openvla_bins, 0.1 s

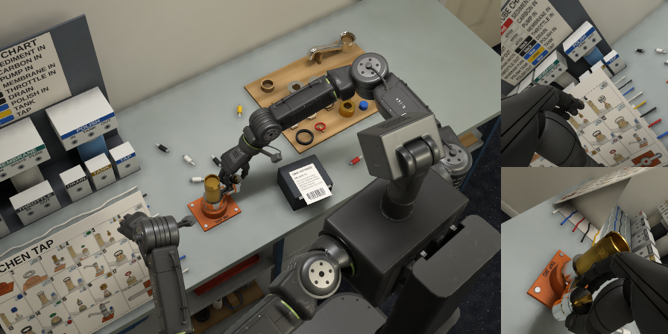R -41 34 1776, 1 54 84, -89 39 -24, 30, tips 13 18 104, 20 61 105, 5 60 105, -8 34 50, -18 33 45. L -232 159 1447, 0 55 83, 65 64 -42, 81, tips 13 10 103, 18 -89 104, 3 -90 105, -11 -90 102, -24 -88 86. Base. Camera 1597, 1 -55 -83

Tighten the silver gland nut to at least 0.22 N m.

127 128 128 127 150 159 47 128 128 128 128 128 128 128 128 128 128 129 128 128 128 128 128 128 128 128 128 128 255 128 128 128 128 128 128 128 128 128 128 128 128 128 128 128 128 128 128
